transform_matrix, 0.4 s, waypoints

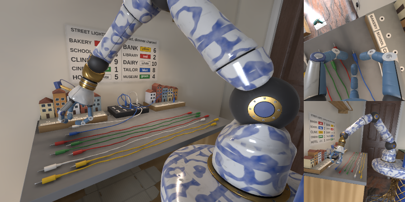R 538 316 56, 11 43 -90, 64 -72 -26, 31, tips 0 -25 133, 19 12 133, -20 11 133. Base. Camera -44 341 279, 80 -55 -25, -56 -83 4
matrix: 0.763 0.637 0.113 0.538 0.541 -0.724 0.427 0.316 0.354 -0.264 -0.897 0.056; gripper: 0.031; thumb: 0.000 -0.025 0.133; index: 0.019 0.012 0.133; middle: -0.020 0.011 0.133
base: 0.000 0.000 0.000

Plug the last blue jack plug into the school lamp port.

matrix: 0.977 0.210 0.048 0.534 0.182 -0.923 0.339 0.298 0.116 -0.322 -0.940 0.049; gripper: 0.027; thumb: 0.000 -0.022 0.133; index: 0.019 0.011 0.133; middle: -0.019 0.011 0.133
